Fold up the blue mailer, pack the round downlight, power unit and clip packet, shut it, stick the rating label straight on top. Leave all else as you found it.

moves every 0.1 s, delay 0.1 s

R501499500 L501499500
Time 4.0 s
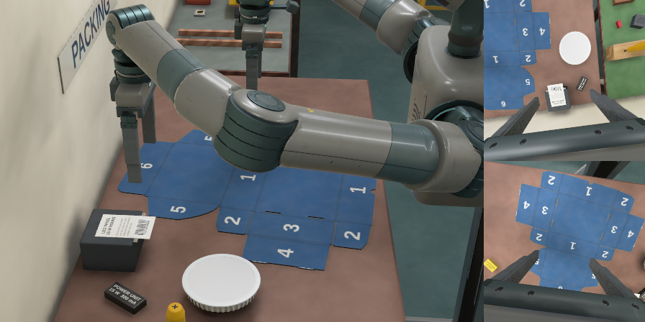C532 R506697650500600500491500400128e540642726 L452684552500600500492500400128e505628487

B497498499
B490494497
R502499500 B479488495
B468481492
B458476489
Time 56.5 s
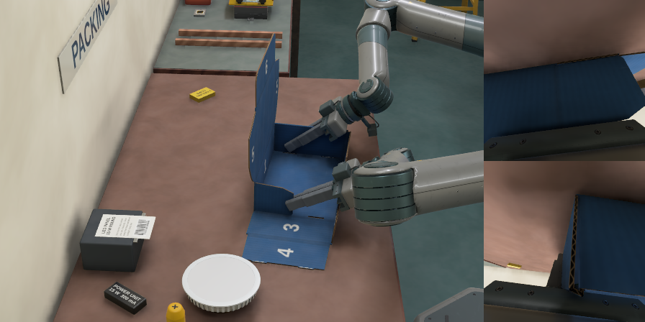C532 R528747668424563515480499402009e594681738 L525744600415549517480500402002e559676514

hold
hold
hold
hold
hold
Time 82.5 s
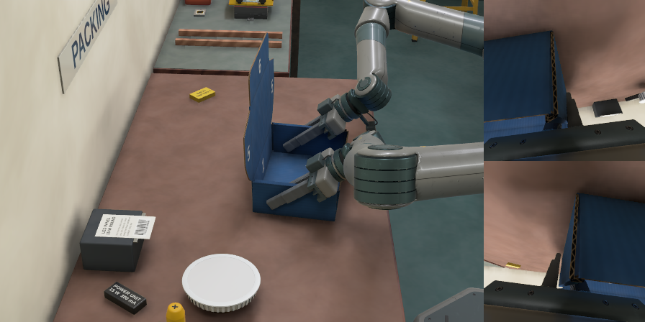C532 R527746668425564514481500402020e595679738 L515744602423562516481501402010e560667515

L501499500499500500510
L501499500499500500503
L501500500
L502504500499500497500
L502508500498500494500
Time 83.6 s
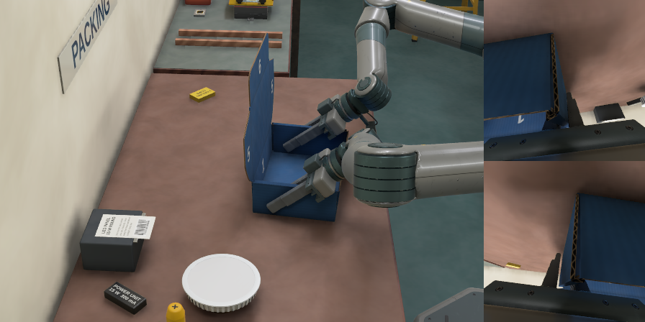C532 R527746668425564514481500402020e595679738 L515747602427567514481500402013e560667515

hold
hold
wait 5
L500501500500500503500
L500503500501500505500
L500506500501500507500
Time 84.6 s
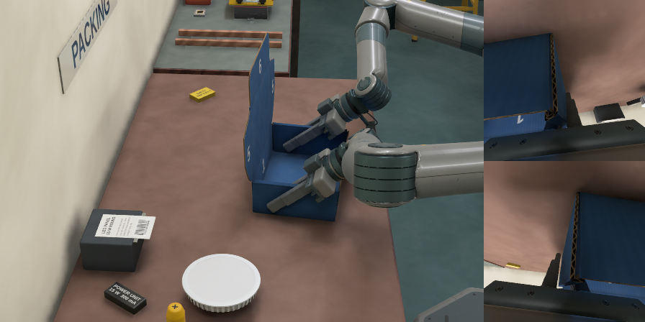C532 R527746668425564514481500402020e595679738 L515747602427566514481500402009e560667515

L500510501501500508506
L499513501502500509500e495521505
L499516500502500510500
L499519500502500510500
L499521500502500510500
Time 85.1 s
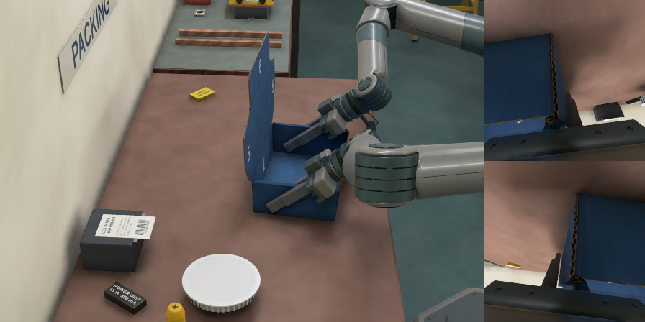C532 R528746668425564514481500402020e595680738 L515747602425565515481500402009e560667516

hold
hold
hold
hold
hold
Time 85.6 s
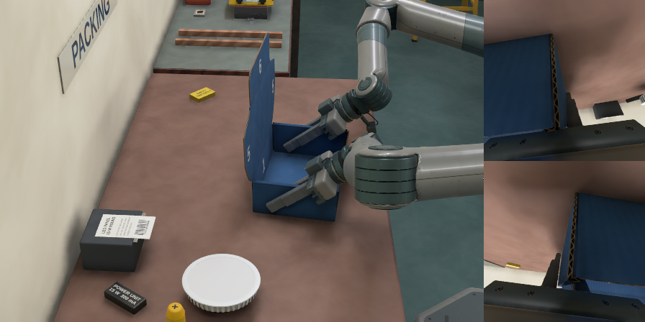C532 R528746668425564514481500402020e595680738 L515747602423563515481500402009e560668516

R499500500500500500503 L501521499501500507513
hold
R500500500 L500520498
hold
L499512496499497506500
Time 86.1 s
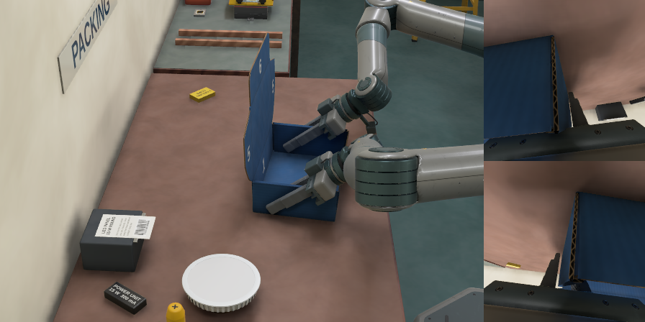C532 R527746668425564514481500402023e595680738 L515747603425563518478502402022e560669515

L499501496498497502500
R507490499500500499500 L506485494498497500500e501486504
R520472496 L517463494499498502500
R532454494500500497503 L530446493499499501504
R539445492499500495500 L540439492499499498500e517456490
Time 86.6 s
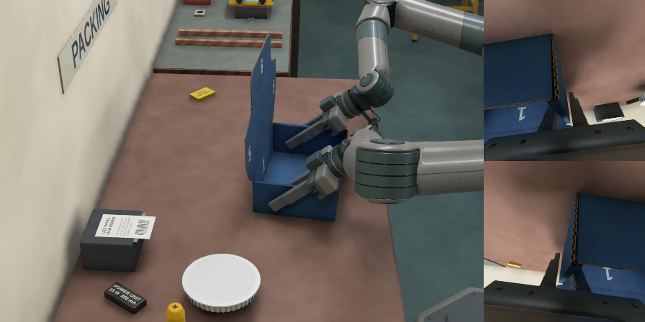C532 R530742668425565514481500402023e595678739 L518742602427567515480500402023e561664515

R542445496498500491506 L537442488496501496500e522454486
R544449502498500487500 L530447481493504497500e527457480
R546459512497500483507 L518458474489509500505e530468472
R548471522497500479500 L504470468486512504500e528483466
R550482529496500477500 L493481465484514507500e526494463
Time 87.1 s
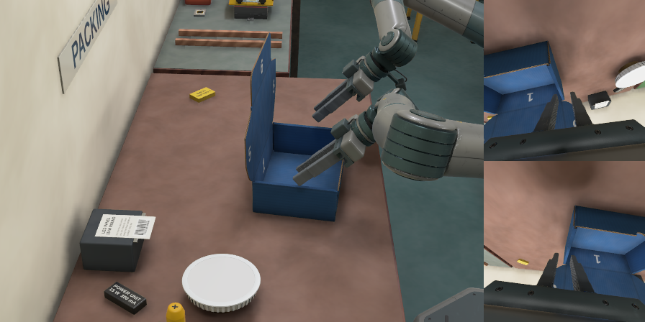C532 R547722668436576512481500402030e601661742 L530721595430570513475493403031e570647507

R550489533495500476500 L485487464484515509500e525504462
R550491534495500475500 L482490463483516510504e526508461
R550491535495500475503 L482492461483515510500e525519459
R553491535495500476500 L484494460483515510500e526526459
R557491536495500476500 L485497458482514510500e527529459
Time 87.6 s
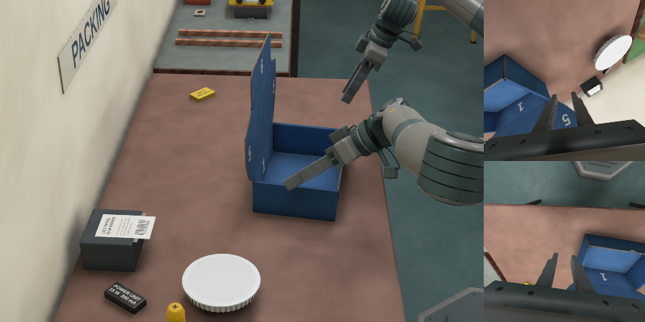C532 R567717681464593507482500402033e618655756 L524716580424564513458467416035e582648491

R561493536496501479500 L487499458482514511504e529535458
R564494535497501483500 L489500457481513511500e529539461
R566496533498500487504 L491502457481512511500
R567498531498500491500 L493504456481512511500e534539466
R556500524499500493503 L495505456481511511503e537538467
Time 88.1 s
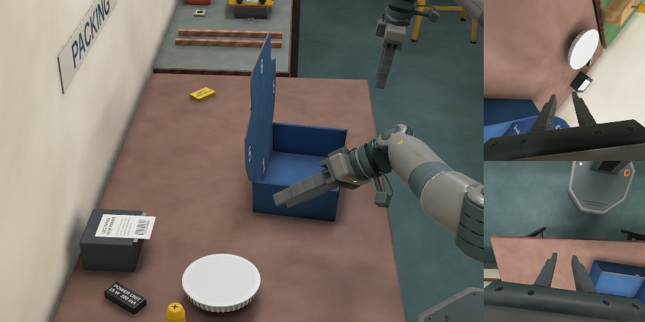C532 R591714695487599502482500402037e636657768 L518716562418556513450441436039e594662474

R537500515 L497506456480511510500
L500506457480511510500
R505500502 L502507457480512510500
L505507459481512511504
L508506461481511511500
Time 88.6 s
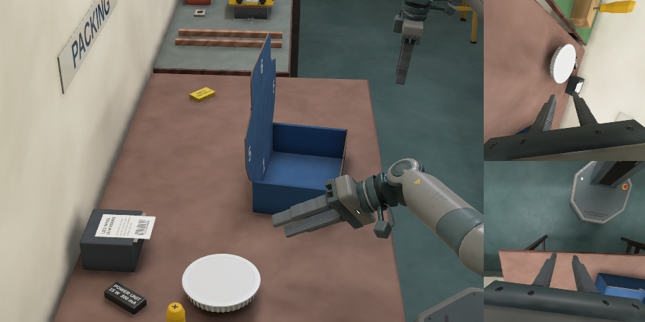C532 R603715700492600502482500402040e648659773 L517719545413547513451420464046e611676461

L511507464481511511500
L512509466480511510500
L506517468481511510504
L495527470482511510500
L484537476486509508500e509504497
